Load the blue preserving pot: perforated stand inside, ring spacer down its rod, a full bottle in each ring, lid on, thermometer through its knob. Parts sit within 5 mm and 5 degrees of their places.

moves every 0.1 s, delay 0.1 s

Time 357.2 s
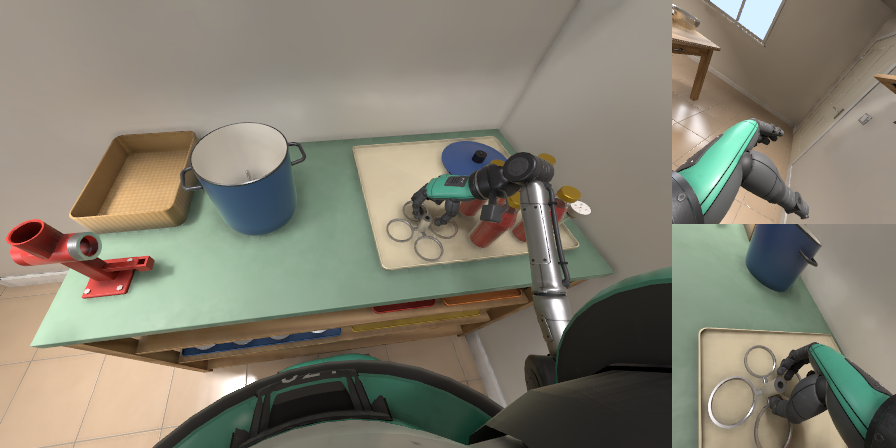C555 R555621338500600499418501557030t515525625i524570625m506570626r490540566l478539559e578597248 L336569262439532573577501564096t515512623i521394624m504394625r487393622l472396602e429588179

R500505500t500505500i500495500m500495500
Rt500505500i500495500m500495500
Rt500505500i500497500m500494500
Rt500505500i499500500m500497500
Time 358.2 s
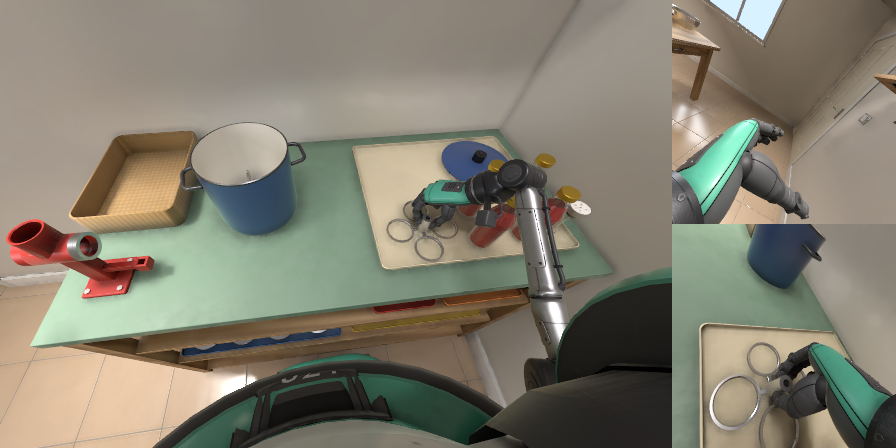C555 R555623338500600499418501557015t515532624i524563625m506562625r490540563l479539556e578597248 L336569262439532573577501564096t515512623i521394624m504394625r487393622l472396602e429588179

R500496500i498487496m500489495r500500497l500500498
R499491500r500500497l500500498
R497483501t502524491r500500497l500501498
R493473502500499500500m500488495l500501498e498499511
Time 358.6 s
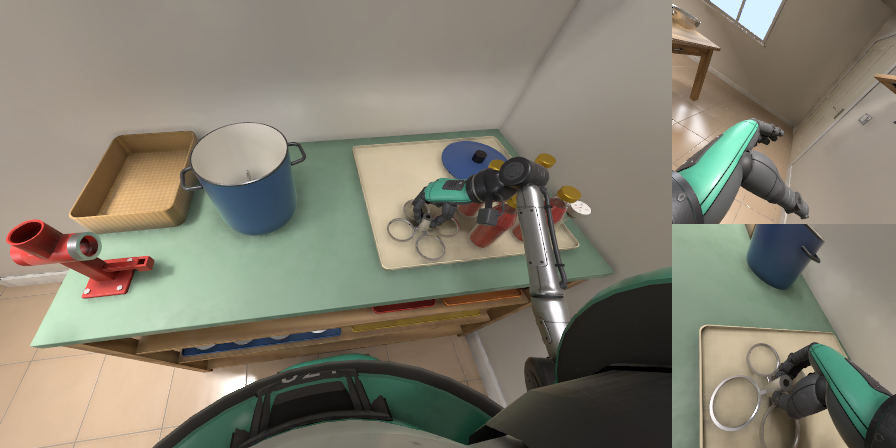C555 R555620338500600499418500557015t515532624i524563625m506562625r490540559l479540554e579597248 L336569262439532573577501564096t515512623i521394624m504394625r487393622l472396602e429588179

R488464502500498501500r500501498l500501498
R481458503500498501500
R473457505500497500500
R466458507500496500500r499501499l500501499
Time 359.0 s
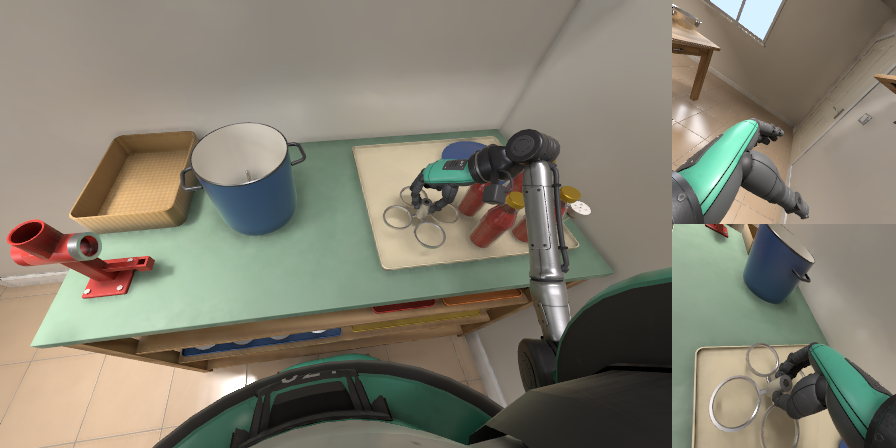C555 R548604339500600500416500555015t515532624i524563625m507562626r490541558l478541552e577596257 L336570262439532573577501564096t515512623i521394624m504394625r487393622l472396602e429588179

R461460508500496500500e496491534
R458463508500497500500e498488535
R456465508500497500500m499488494r500501499e501484536
R454467508500496501500e497482536 L500499500
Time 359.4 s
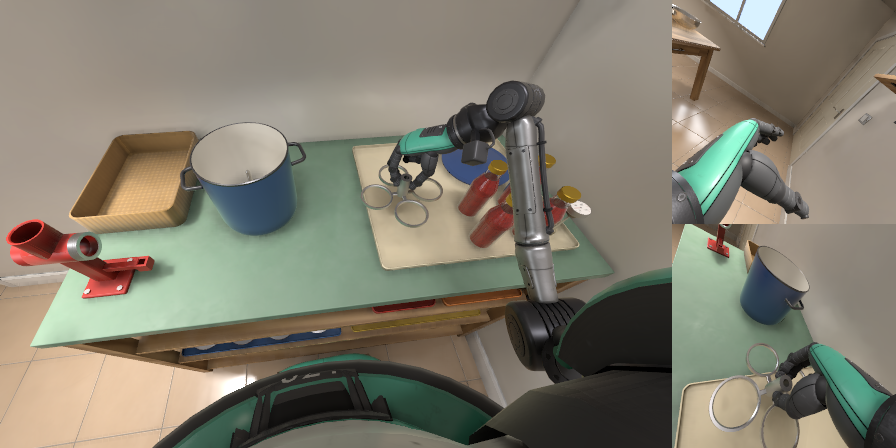C555 R531589342500600500414501550015t515532624i524563625m507562625r490542557l478542551e576591271 L336569262439532573577501564096t515512623i521394624m504394625r487393622l472396602e429588179

R453469508500496501500
R452471508500496501500e484482535
R450473508500497501500e483480534
R450475509500497501500
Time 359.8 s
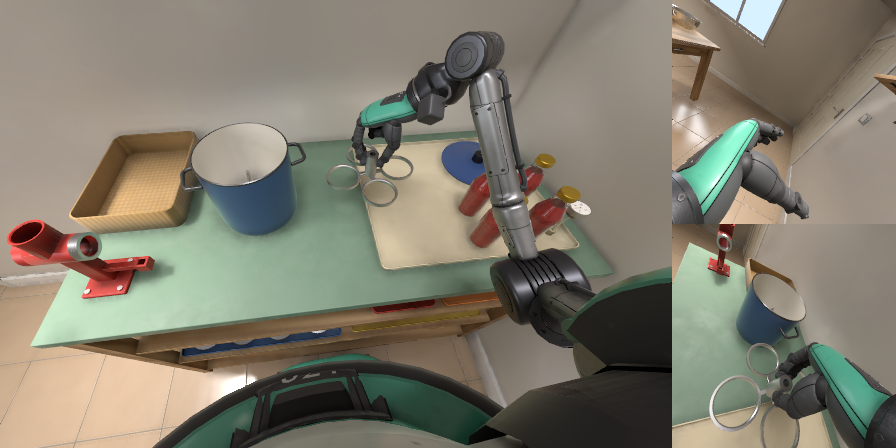C555 R512578345500600499411501546015t515532624i524563625m506562625r490542556l478542551e571583285 L336570262439532573577501564096t515512623i521394624m504394625r487393622l472396602e429588179

R449478509501497501500
R448481509501496501500
R446484509501496501500
R445488510500496501500e473476522
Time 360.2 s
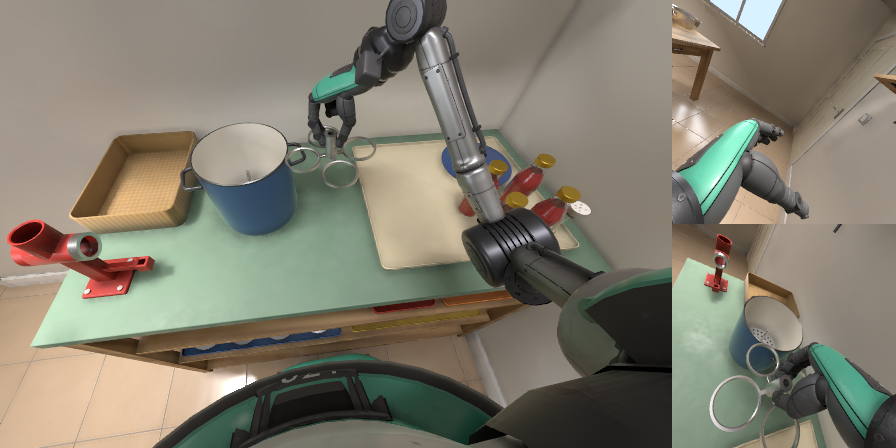C555 R491570349500600499409500541015t515532624i524563625m506562625r490542556l478542551e558576296 L336570262439532573577501564096t515512623i521394624m504394625r487393622l472396602e429588179

R444492510501497500500e483470523
R445496510501497501500e487466523
R445500510501496501500e483467519
R447502510500497502500e474474512
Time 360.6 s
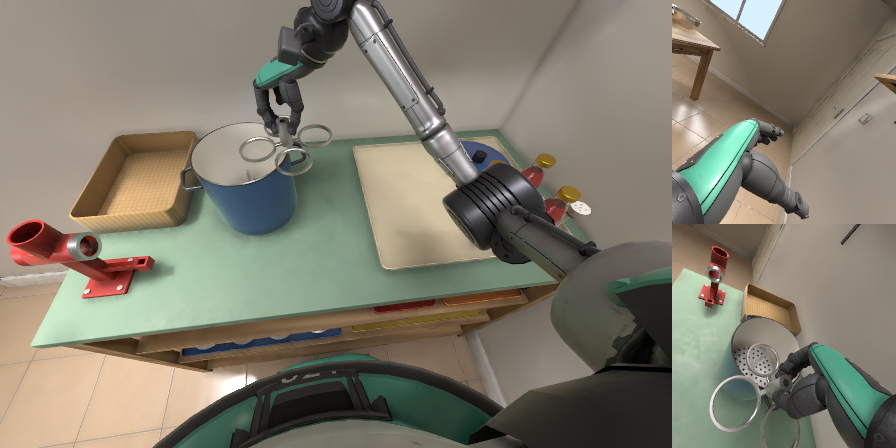C555 R469568353501600499407501536015t515532624i524563625m506562625r490542556l478542551e551562305 L336569262439532573577501564096t515512623i521394624m504394625r487393622l472396602e429588179

R450504509500497501500e467481505
R457504507501497501500
R466504505501498501500
R477503504
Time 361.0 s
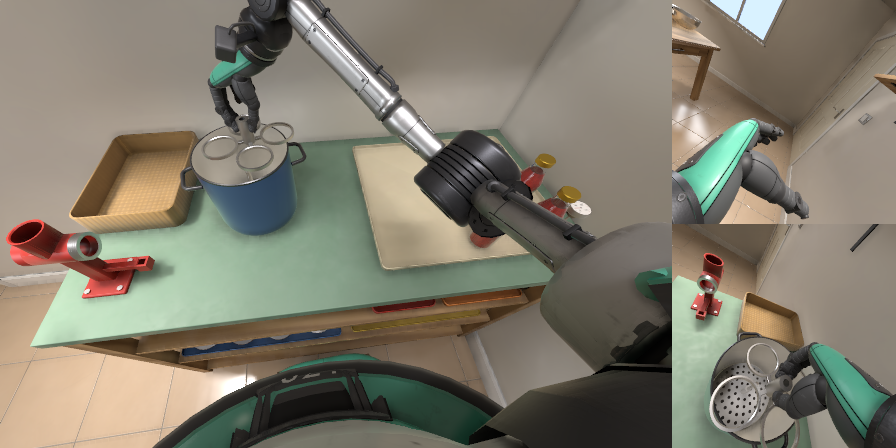C555 R452570356501600499405501533015t515532624i524563625m506562625r490542556l478542551e538555306 L336570262439532573577501564096t515512623i521394624m504394625r487393622l472396602e429588179

R487502502
R495500501501499501500
hold
hold
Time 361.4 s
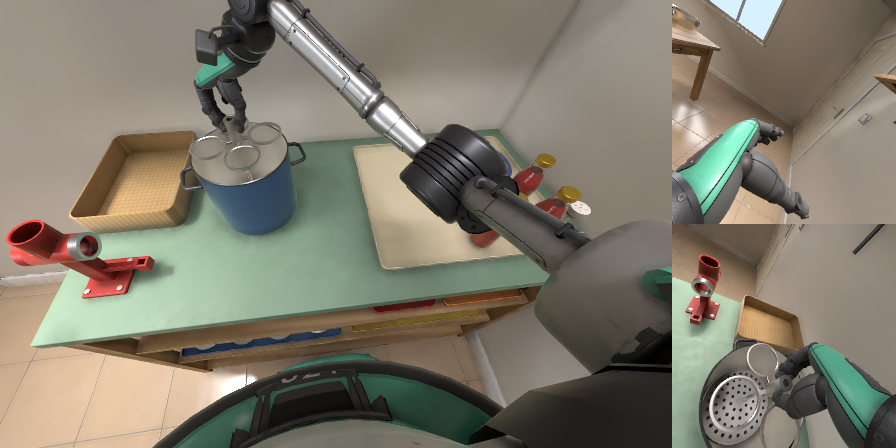C555 R448571356500600500405500532015t515532624i524563625m506562625r490542556l478542551e535554306 L336569262439532573577501564096t515512623i521394624m504394625r487393622l472396602e429588179

R500499500
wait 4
R500501500
R500504500499501501500
R499511500
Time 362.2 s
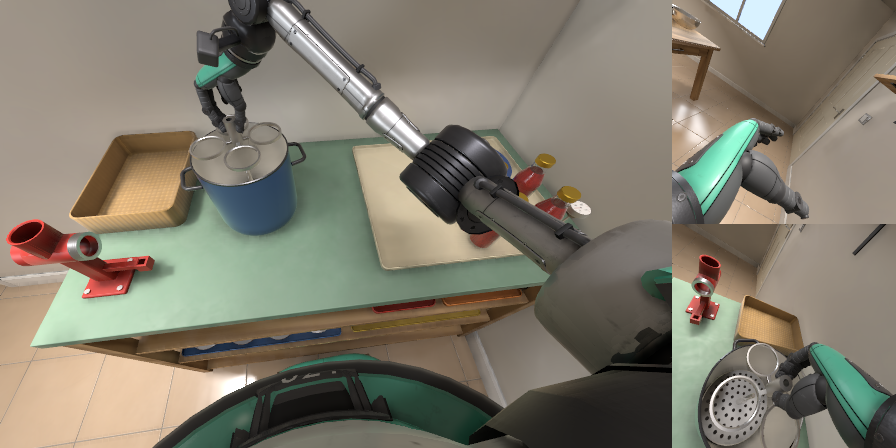C555 R448571356500600500405500532015t515532624i524563625m506562625r490542556l478542551e535555306 L336569262439532573577501564096t515512623i521394624m504394625r487393622l472396602e429588179

R499518500499501502500
R499527500
R500533500
R500533499
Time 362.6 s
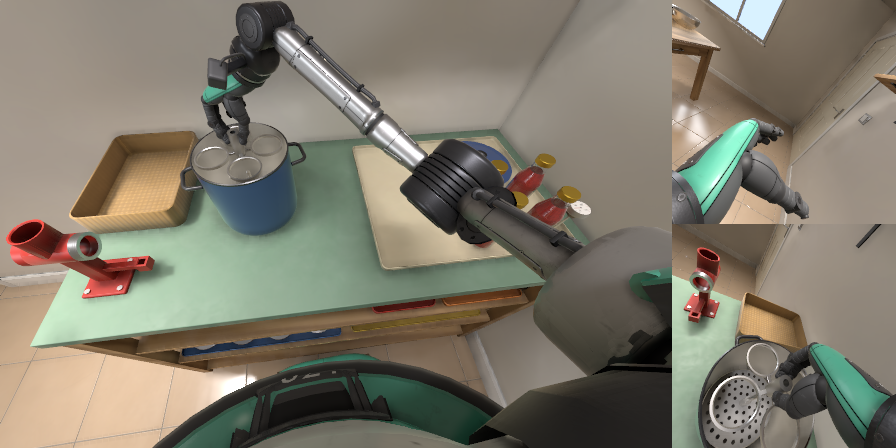C555 R447581356498600499406498533015t515532624i524563625m506562625r490542556l478542551e536560304 L336569262439532573577501564096t515512623i521394624m504394625r487393622l472396602e429588179

R501529499
R501524499
R500521500
R500521500
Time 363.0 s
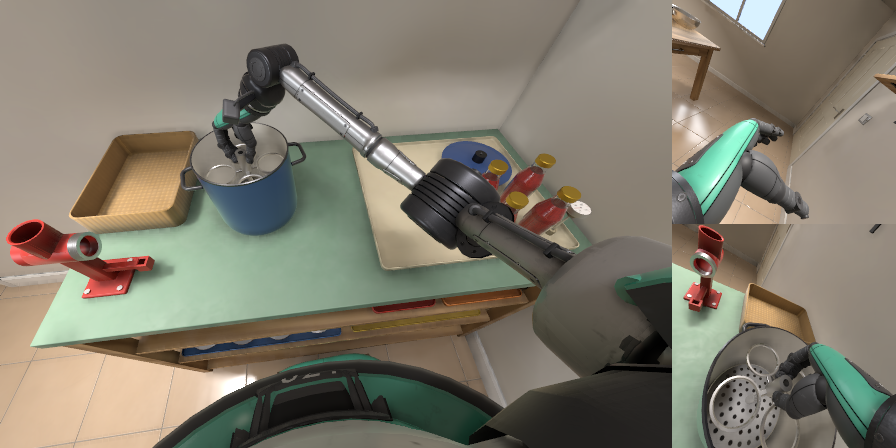C555 R447592356498600499406498533015t515532624i524563625m506562625r490542556l478542551e537564302 L336569262439532573577501564096t515512623i521394624m504394625r487393622l472396602e429588179

R500524500
R501527500
R500526499
R500522499
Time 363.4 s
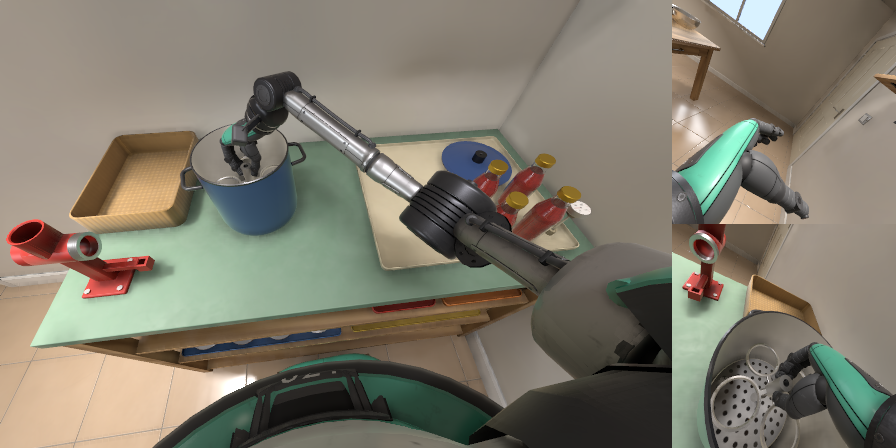C555 R447603356498600499406498533015t515532624i524563625m506562625r490542556l478542551e537568300 L336569262439532573577501564096t515512623i521394624m504394625r487393622l472396602e429588179

R500516499
R500509500
R500504500
hold
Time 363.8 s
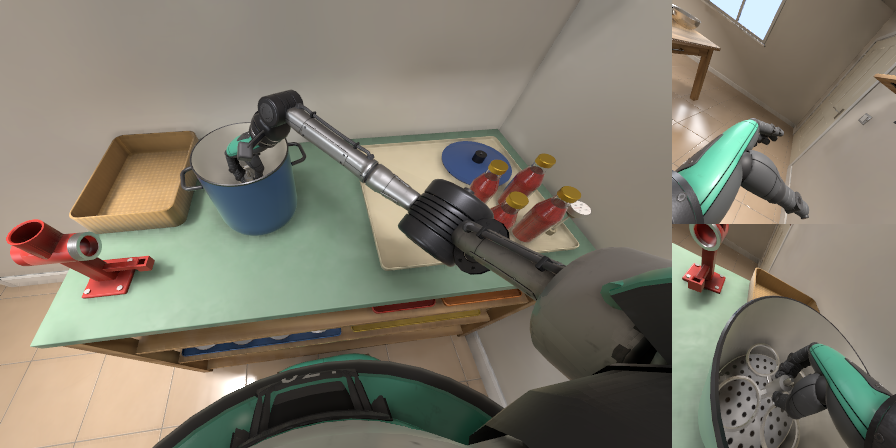C555 R447607356498600499406498533015t515532624i524563625m506562625r490542556l478542551e537569299 L336569262439532573577501564096t515512623i521394624m504394625r487393622l472396602e429588179

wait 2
R500500500t501513496i499493498m500494498
Rt500499500i500499500m500499500
Ri500501500m500501500
Rt500499500i500502500m500502500
Rt500499500i500503500m500502500
Rt500498500i500503500m500503500
Rt500491500i500508500m500508500r500500503l500499503
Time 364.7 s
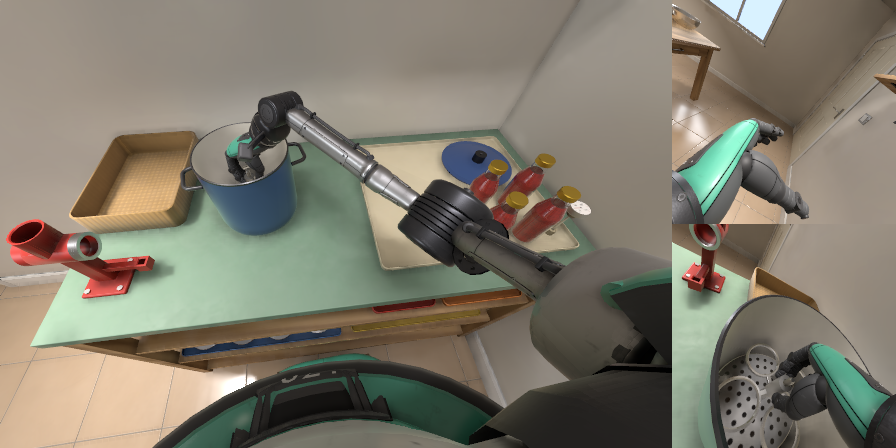C555 R447608356498600499406498533021t515529624i524566626m506564626r490542556l478542551e536569299 L336569262439532573577501564096t515512623i521394624m504394625r487393622l472396602e429588179

Rt500490500m500509500r500499504
Rt500493500r500497504l501498506
Rr500499505
Rr500499504l500500503
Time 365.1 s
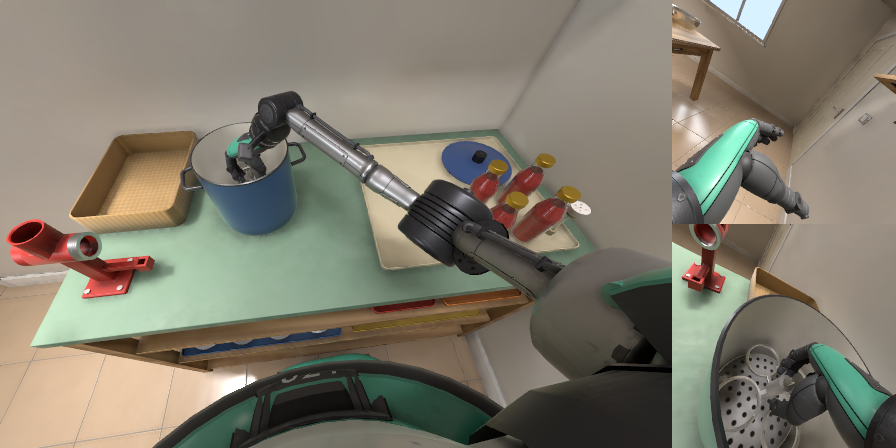C555 R447608356498600499406498533038t515520625i524573626m506573626r490540561l478540556e536569299 L336569262439532573577501564096t515512623i521394624m504394625r487393622l472396602e429588179

Rr500501503l500500502
Rr500500502l500500502
Rr500500502
hold
Rr500500501
hold
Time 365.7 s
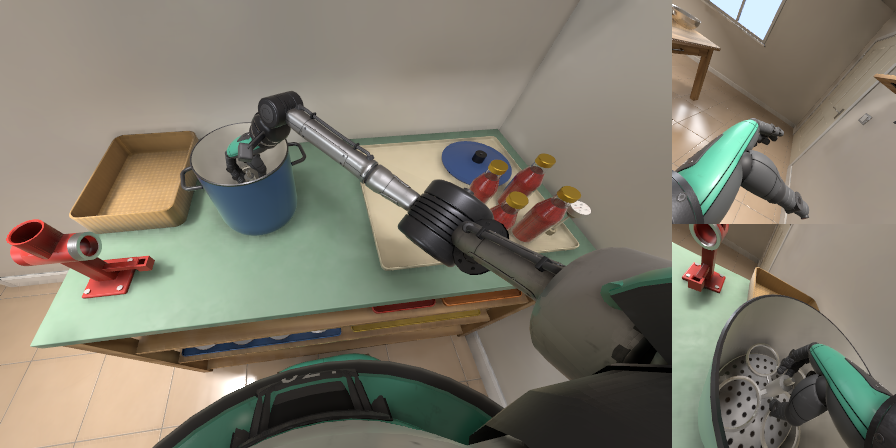C555 R447608356498600499406498533038t515520625i524573626m506574626r490540566l478540559e536569299 L336569262439532573577501564096t515512623i521394624m504394625r487393622l472396602e429588179

R500499500t500498500i500502500m500502500
R500495500t500492500i500508500m500507500
R500488500t500490500i500509500m500509500
R500474500
R500460500
R501449500
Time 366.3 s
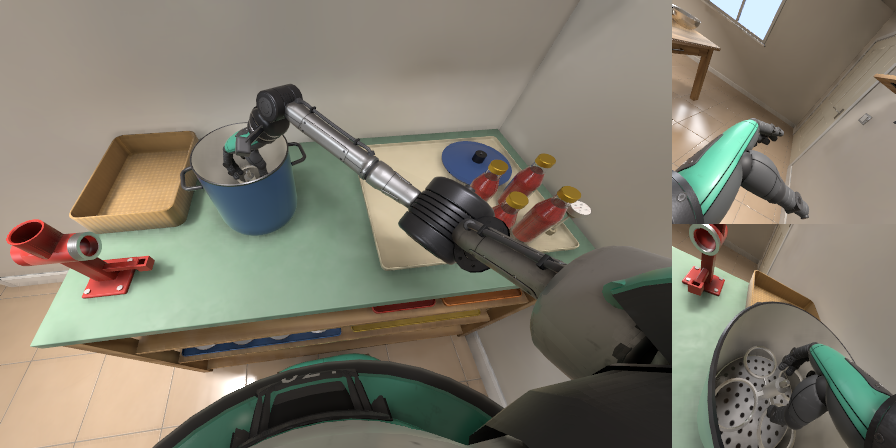C555 R447601356497600499406498533057t514511625i524582626m506582626r490540566l478540559e537567300 L336569262439532573577501564096t515512623i521394624m504394625r487393622l472396602e429588179

R504445500
R511445500e507479513
R518449500
R527457500
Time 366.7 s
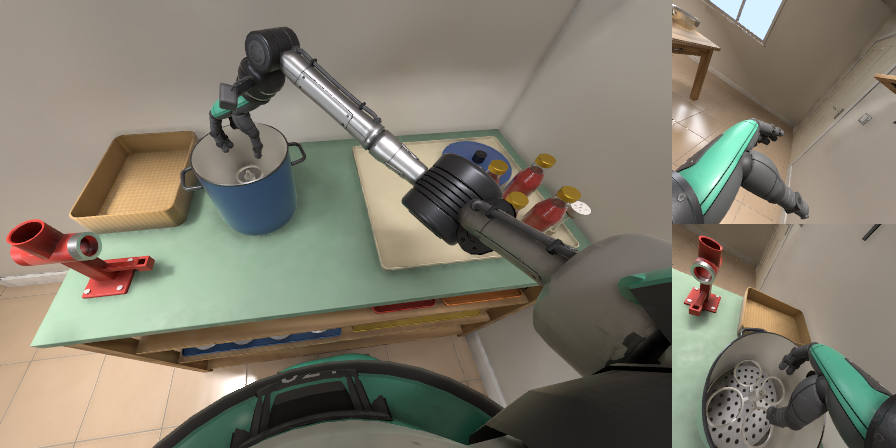C555 R450579356498600499406498533058t515510625i524583626m506583626r490540566l478540559e539559305 L336569262439532573577501564096t515512623i521394624m504394625r487393622l472396602e429588179

R530466499
R525477499
R515487499
R506496500
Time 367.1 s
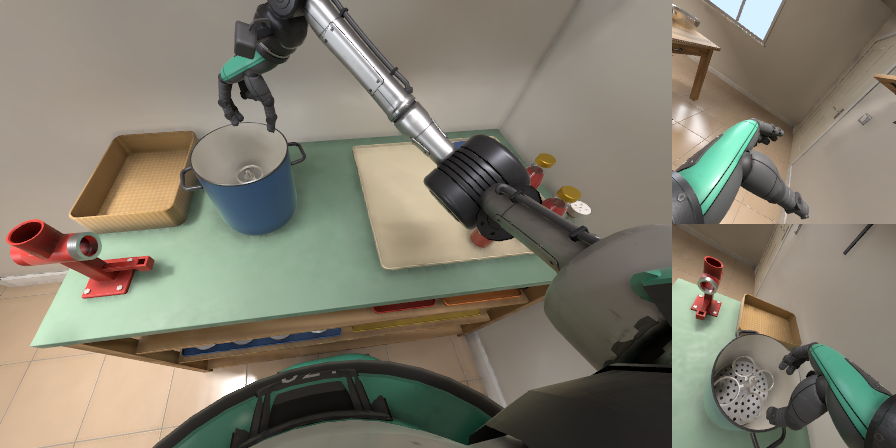C555 R460567356497600499406498533058t515510625i524583626m506583626r490540566l478540559e545557307 L336569262439532573577501564096t515512623i521394624m504394625r487393622l472396602e429588179

R502499500
hold
hold
R500500500
R501500501
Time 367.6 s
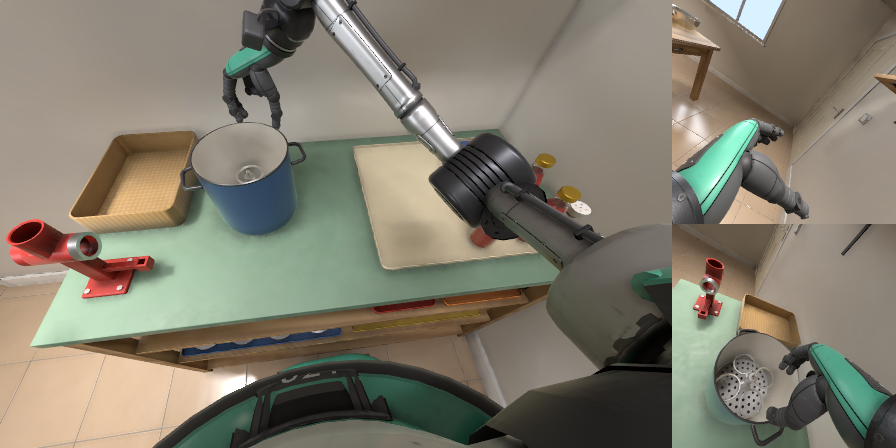C555 R461566356498600499406498533058t515510625i524583626m506583626r490540566l478540559e546557307 L336569262439532573577501564096t515512623i521394624m504394625r487393622l472396602e429588179

R505501502500501501500
R515503506500503502500e508510496
R527507510500505504500e514519492
R541511515500508505500e520525488
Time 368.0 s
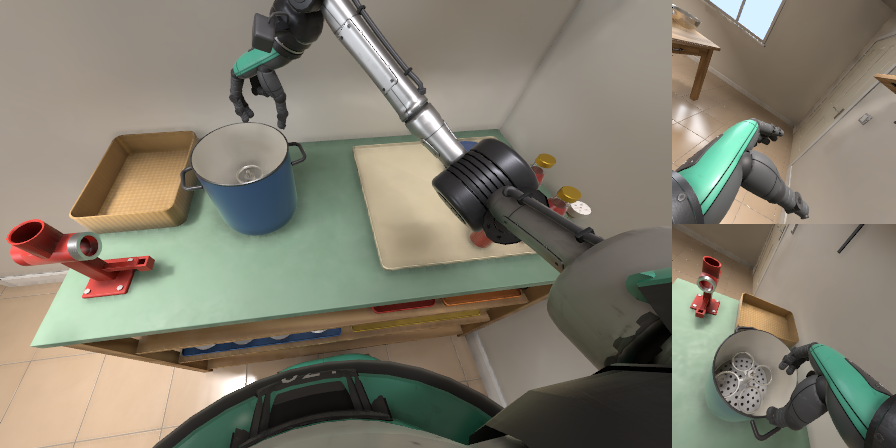C555 R467568358495600499407496536058t515510625i524583626m506583626r490540566l478540559e549561305 L336569262439532573577501564096t515512623i521394624m504394625r487393622l472396602e429588179

R555515518500510505500e526530484
R570518520501513503500e531532479
R585522519503516501500e536534473
R598524515504519499500e540532466
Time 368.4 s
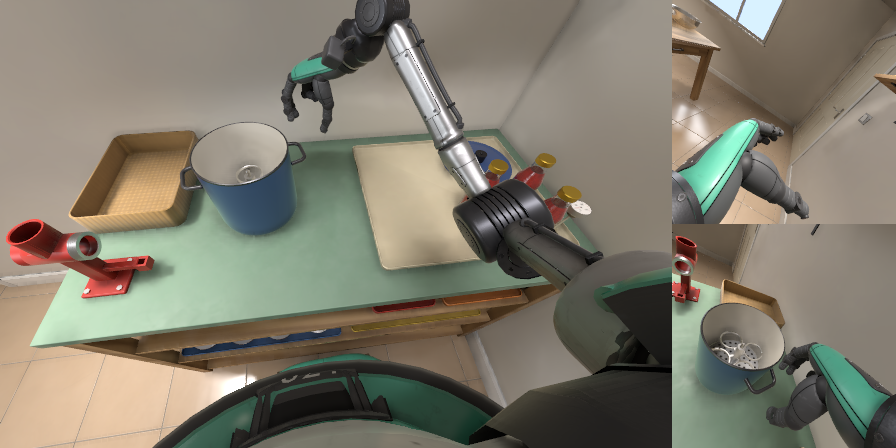C555 R493574366489599502415490552058t515510625i524583626m506583626r490540566l478540559e561574297 L336569262440532573577501564096t515512623i521394624m504394625r487393622l472396602e429588178

R609524508505521496500e542529461
R616521500506522491500e543524458
R618516491506522487500e542519457
R613508483506521485500e540512458
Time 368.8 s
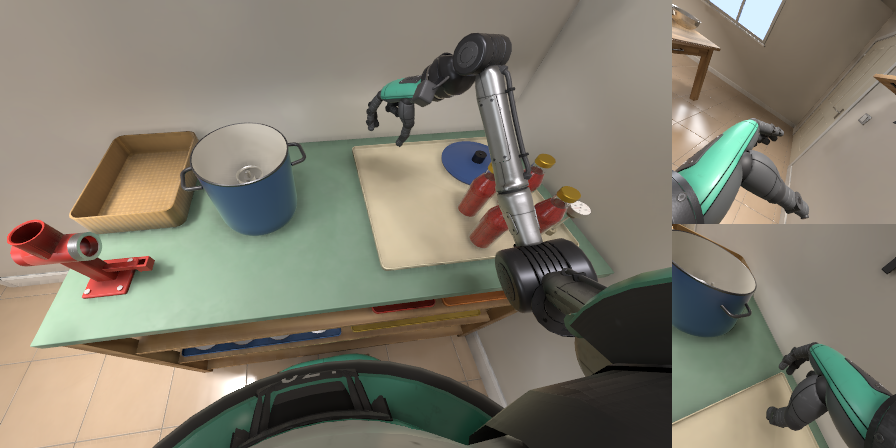C555 R538583368500599512433491574058t515510625i524583626m506583626r490540566l478540559e578584280 L336569262439532573577501564096t515512623i521394624m504394625r487393622l472396602e429588179

R604500477506518483500e537506460
R591494474505516482500e533501464
R575489474504513483500
R557487478504511485500
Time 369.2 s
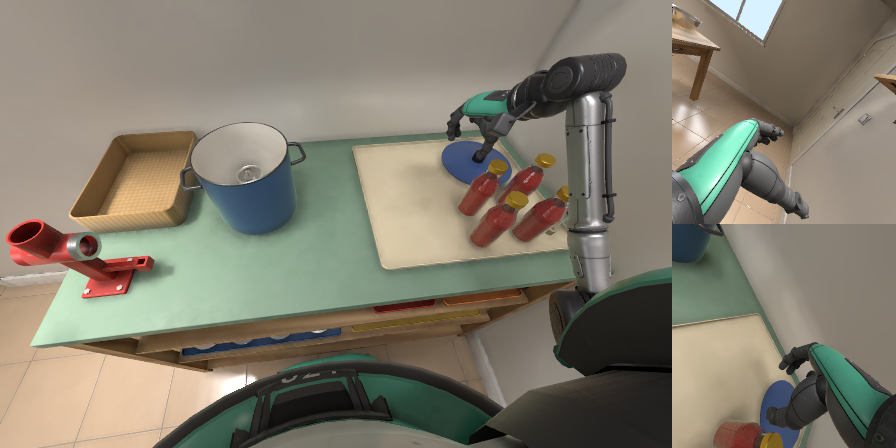C555 R577582358525595518451497587058t515510625i524583626m506583626r490540566l478540559e591586265 L336569262439532573577501564096t515512623i521394624m504394625r487393622l472396602e429588179

R540488483503507488500
R524492489501504492500
R511496495500502496500
hold
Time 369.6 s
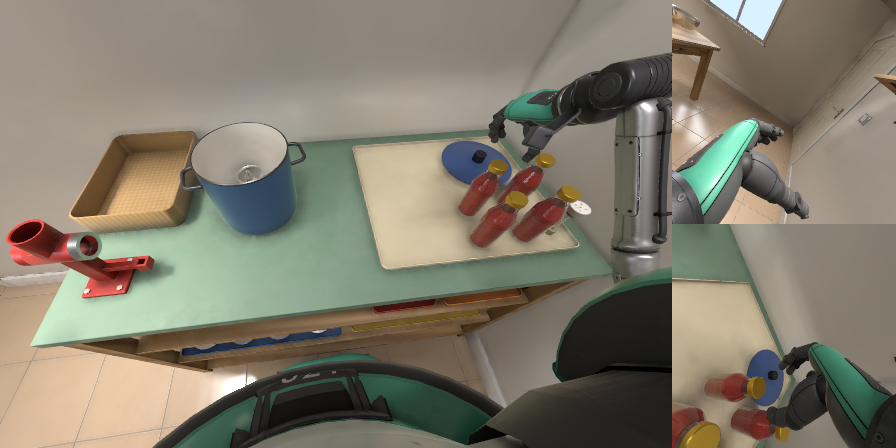C555 R589578353537591518457499590058t515510625i524583626m506583626r490540566l478540559e596585260 L336569262439532573577501564096t515512623i521394624m504394625r487393622l472396602e429588179

hold
hold
R501508500
R501516500
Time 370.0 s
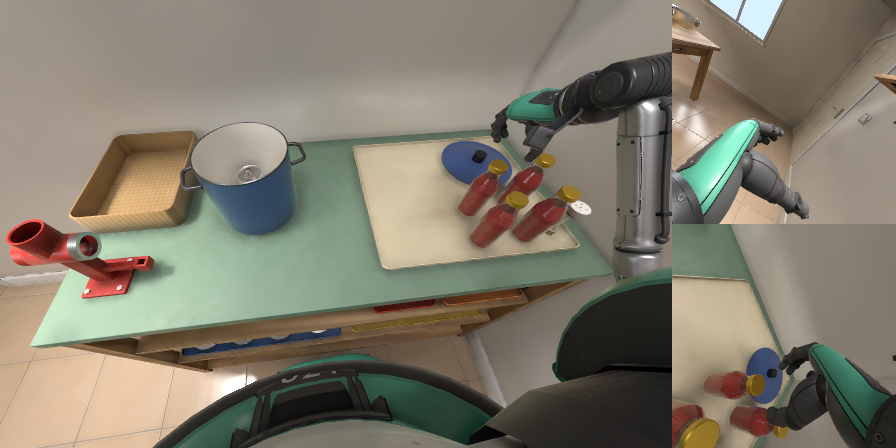C555 R589579353538591518457500590058t515510625i524583626m506583626r490540566l478540559e596585259 L336569262439532573577501564096t515512623i521394624m504394625r487393622l472396602e429588179

R502521500
R502519501499500500500
R501513501
R500505500
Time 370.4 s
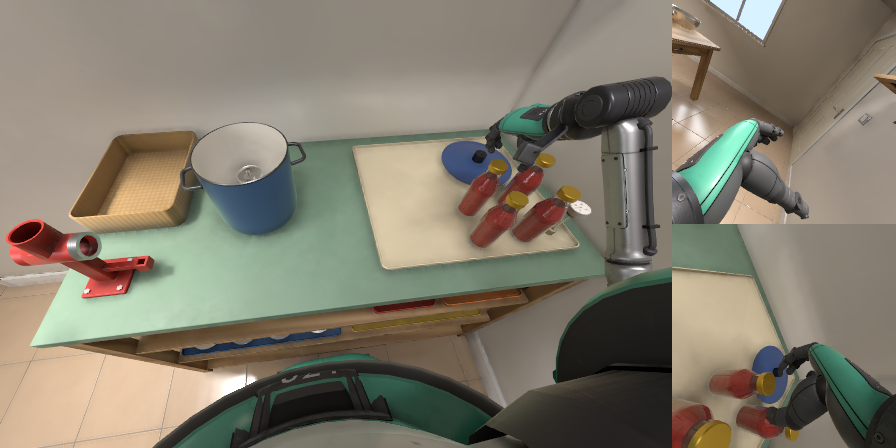C555 R590586354538591517457501590058t515510625i524583626m506583626r490540566l478540559e595587256 L336569262439532573577501564096t515512623i521394624m504394625r487393622l472396602e429588179

hold
hold
hold
R500502500t500506500i500495500m500495500
R500505500
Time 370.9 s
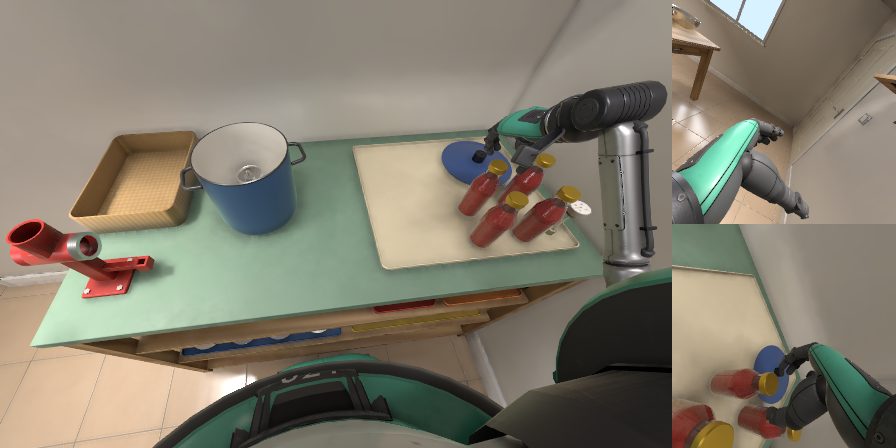C555 R590586354538591517457501590056t515511625i524582626m506582626r490540566l478540559e595587256 L336569262439532573577501564096t515512623i521394624m504394625r487393622l472396602e429588179

R499510500501500500500i500495500m500494500
R499513500t500504500i500494500m500494500
R499511500t500504500i500494500m500494500
R500508499t500504500i500494500m500494500
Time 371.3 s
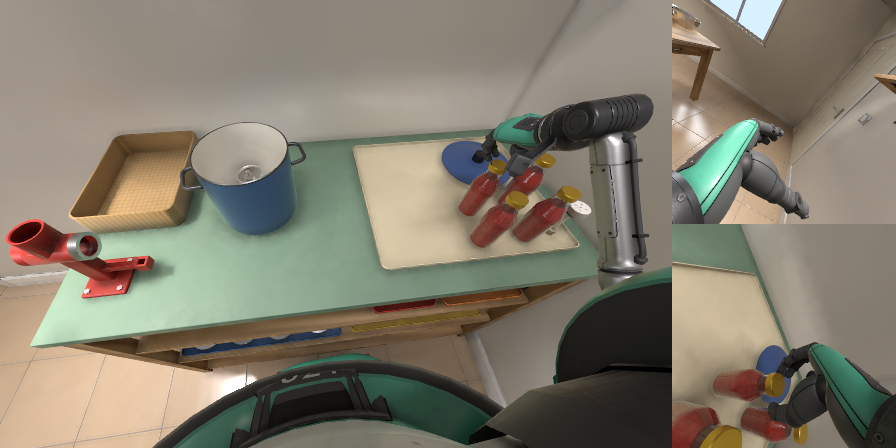C555 R590591354538591518457500590042t515517625i524574626m506574626r490540566l478540559e594588253 L336569262439532573577501564096t515512623i521394624m504394625r487393622l472396602e429588179

Rt500504500i500494500m500494500
R500501500t500505500i500499500m500494500
Rt500505500m500494500
Rt500505500m500499500
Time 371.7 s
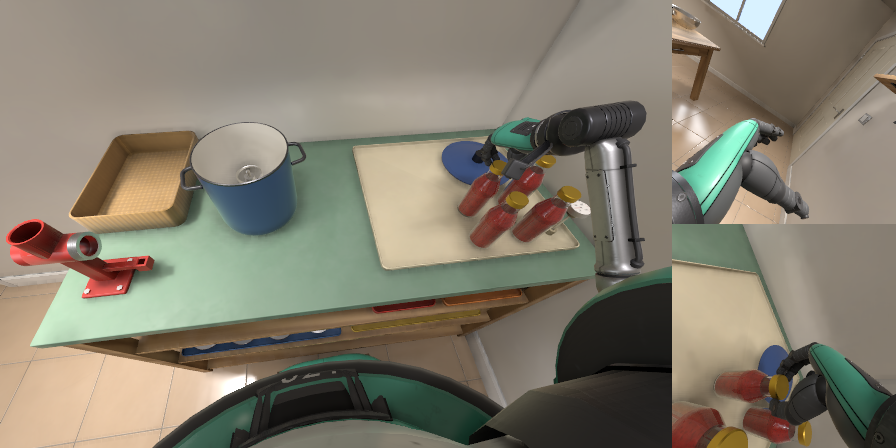C555 R590592354538591518457500590033t515522625i524572626m506568626r490540566l478540559e594589253 L336569262439532573577501564096t515512623i521394624m504394625r487393622l472396602e429588179

Rt501505499i499494499m500496498
Rt501515496i499489498m500490496r500500498l501500498
Rt502524492i498484496m499485494r500500497
Rt502523493i498487497m499487495l501500497
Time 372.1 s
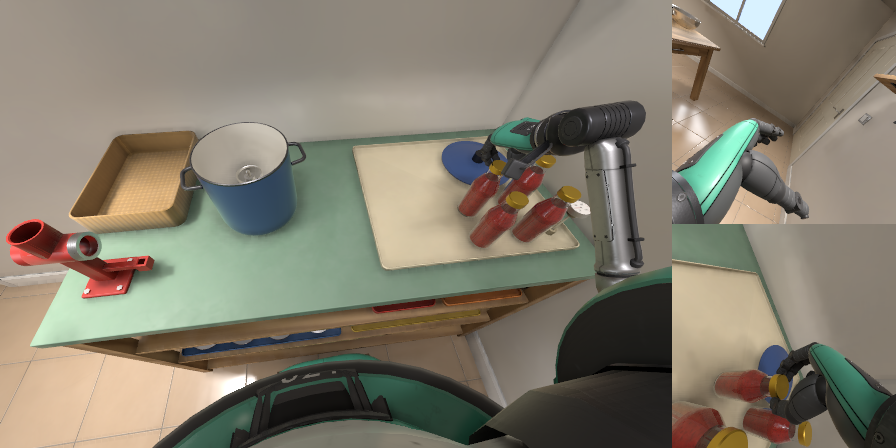C555 R590592354538591518457500590029t515524624i524569626m506567625r490540564l479540558e593588253 L336569262439532573577501564096t515512623i521394624m504394625r487393622l472396602e429588179

Rt501518495i498490497m500490496r500500497
Rr500500497l500500498
Rl500500498
R499497500i499490498m500491497r500500497l500500498
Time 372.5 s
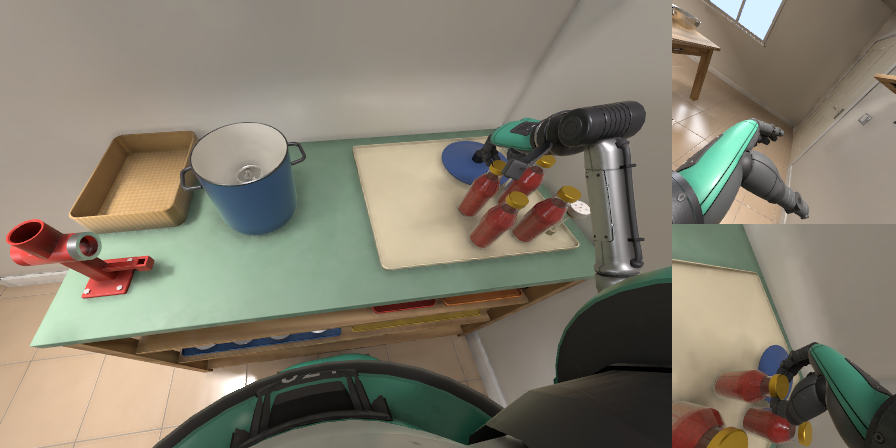C555 R590592354538591518457500590029t515523624i524569625m506567625r490540561l479540555e593588253 L336569262439532573577501564096t515512623i521394624m504394625r487393622l472396602e429588179

R499493500
R497486500r500501497l500501498
R494477500t501521494i499489497m499489495l500501498
R487470500t501523493i498487496m499488495l500501498
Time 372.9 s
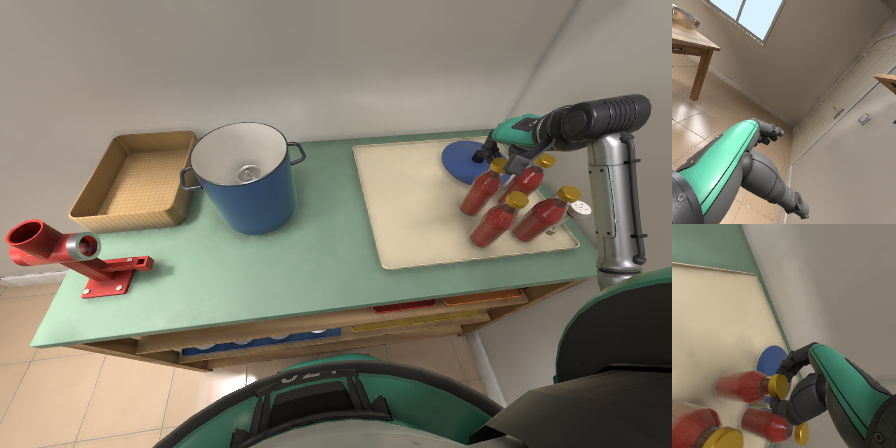C555 R588588354538591518457500590029t515523624i524569626m506567625r490541558l479541553e594587255 L336569262439532573577501564096t515512623i521394624m504394625r487393622l472396602e429588178

R480463501t501526492i498486496m499487495r500501499
R471460503l500501499
R463461503
R457464504r499501499e490488537
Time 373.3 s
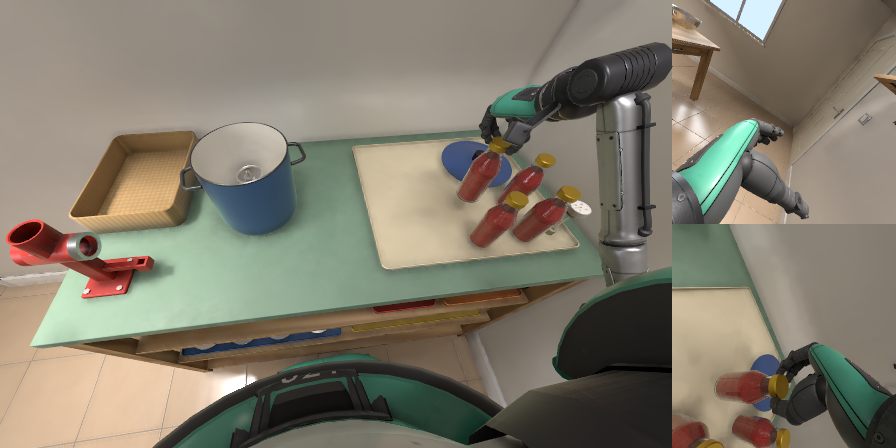C555 R578573354538591518457500590029t515524624i524569625m506566625r490542557l478542551e594583266 L336569262439532573577501564096t515512623i521394624m504394625r487393622l472396602e429588179

R452467504e484489539
R448471504500498501500
R446475504500496500500
R446477504500494500500
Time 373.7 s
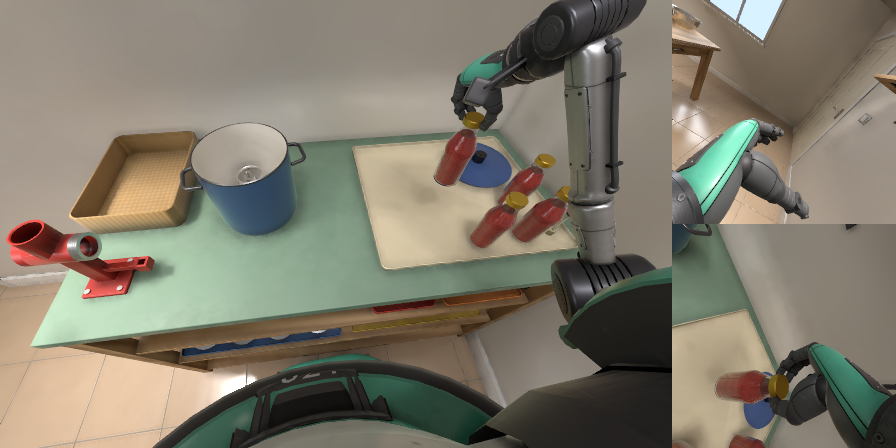C555 R558562356537591519455500589029t515524624i524569625m506566625r490542556l478542551e587578281 L336569262439532573577501564096t515512623i521394624m504394625r487393622l472396602e429588179

R445479504500491500500
R444480503500488501500
R444481503500485501500
R444481503500484501500
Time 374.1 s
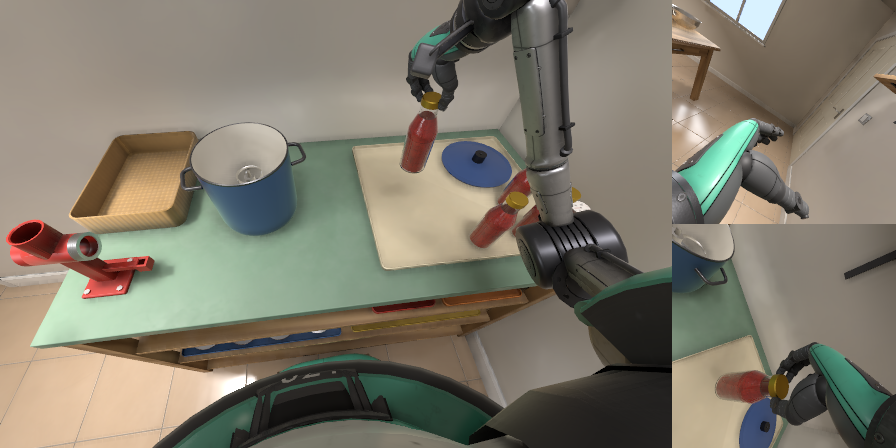C555 R536555358534591524442500582029t515524624i524569625m506566625r490542556l478542551e576573293 L336569262439532573577501564096t515512623i521394624m504394625r487393622l472396602e429588179

R444482504500483501500
R444482504501483501500
R445483503501483501500
R445483503500483501500
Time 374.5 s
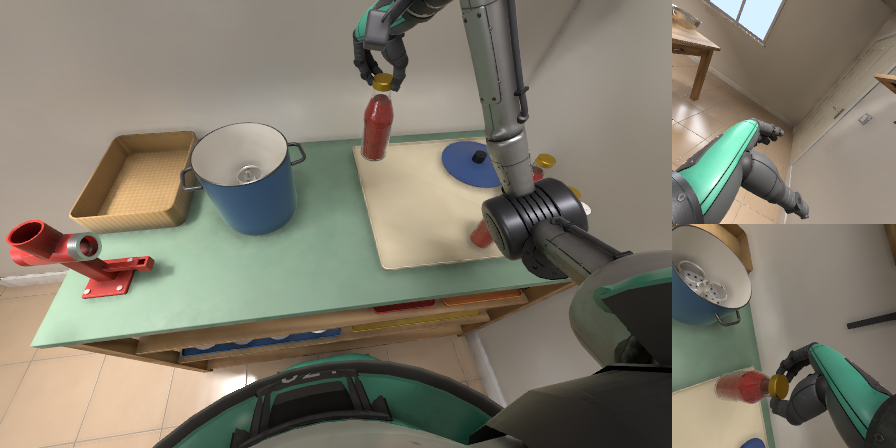C555 R513548360528591531425500566029t515524624i524569625m506566625r490542556l478542551e564567301 L336569262439532573577501564096t515512623i521394624m504394625r487393622l472396602e429588179

R444484503500482500500
R443484504501482500500e475478513
R443486504501483501500e482474513
R444488504500483502500e488469513
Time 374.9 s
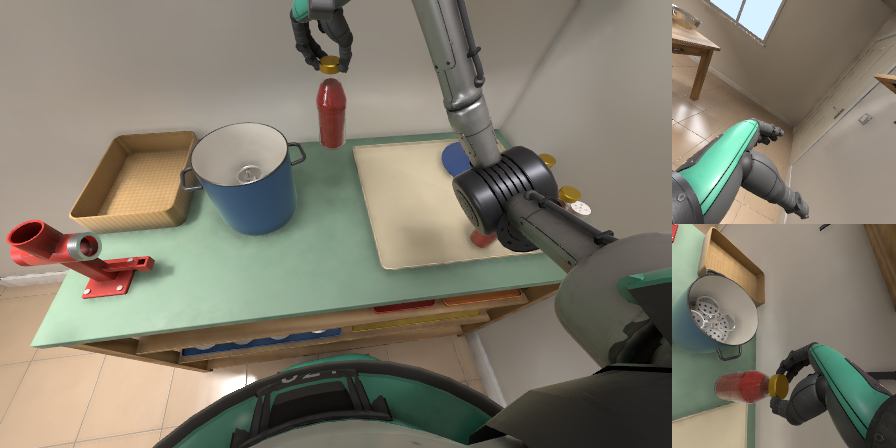C555 R490543362520591537411501546029t515524624i524569625m506566625r490542556l478542551e553558307 L336570262439532573577501564096t515512623i521394624m504394625r487393622l472396602e429588179

R444491503500483501500e490466512
R444493503500483501500e489464510
R444495504500483502500e482468507
R446497504500483502500e473477502
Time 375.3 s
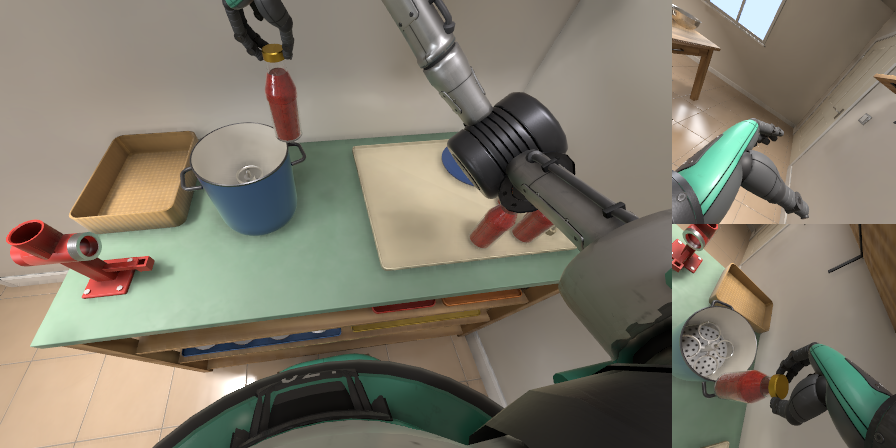C555 R467540363511591540403501525029t515524624i524569625m506566625r490542556l478542551e547544311 L336569262439532573577501564096t515512623i521394624m504394625r487393622l472396602e429588179

R449499503500484502500
R455500502500486501500
R463500502500489501500
R473499502501492502500e484487497
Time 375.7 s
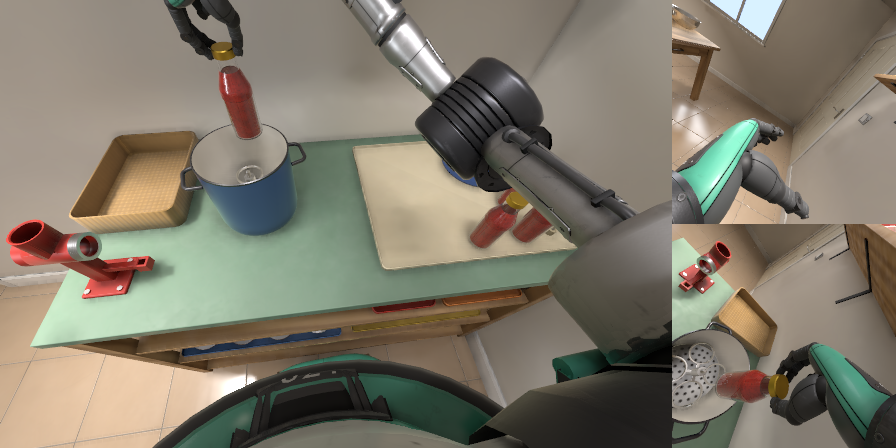C555 R448541364504591541400502505029t515524624i524569625m506566625r490542556l478542551e534537310 L336570262439532573577501564096t515512623i521394624m504394625r487393622l472396602e429588179

R483499501501495502500e493489499
R492499500501497501500e499492500
R497499500500498501500e501495501
R499498500e502496501
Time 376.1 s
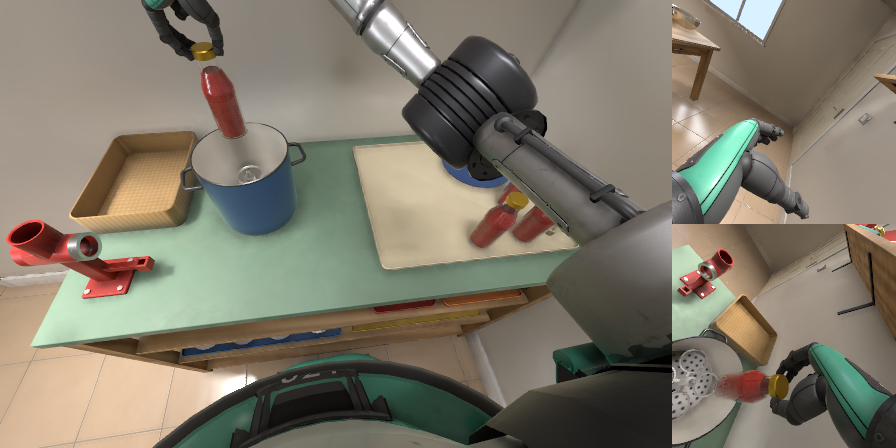C555 R443541365500591542400500500029t515524624i524569625m506566625r490542556l478542551e532533310 L336570262439532573577501564096t515512623i521394624m504394625r487393622l472396602e429588179

hold
hold
hold
hold
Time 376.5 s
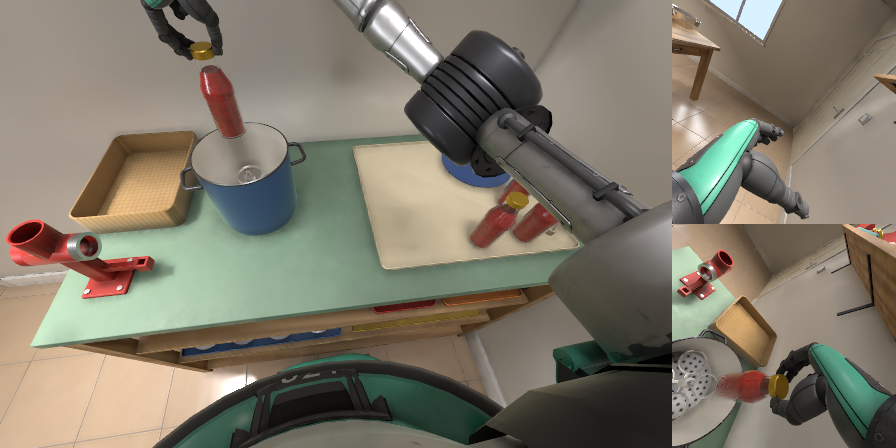C555 R443541365500591542400500500029t515524624i524569625m506566625r490542556l478542551e532533310 L336569262439532573577501564096t515512623i521394624m504394625r487393622l472396602e429588179

hold
hold
hold
hold
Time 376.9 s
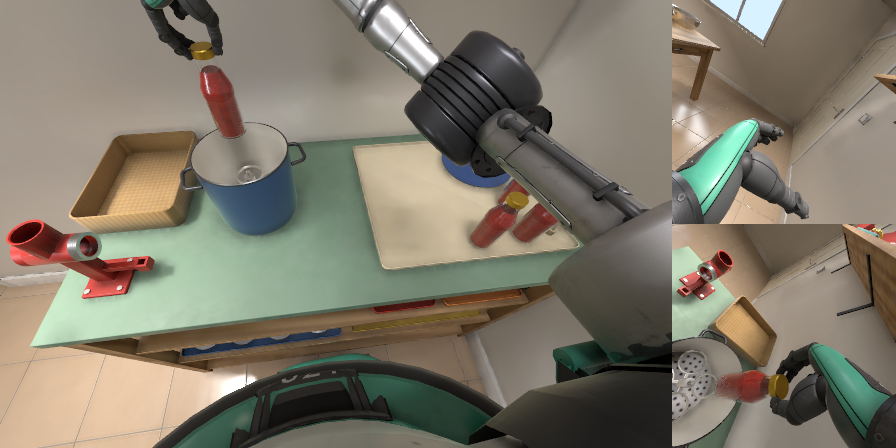C555 R443541365500591542400500500029t515524624i524569625m506566625r490542556l478542551e532533310 L336569262439532573577501564096t515512623i521394624m504394625r487393622l472396602e429588178

hold
R501497498
hold
hold
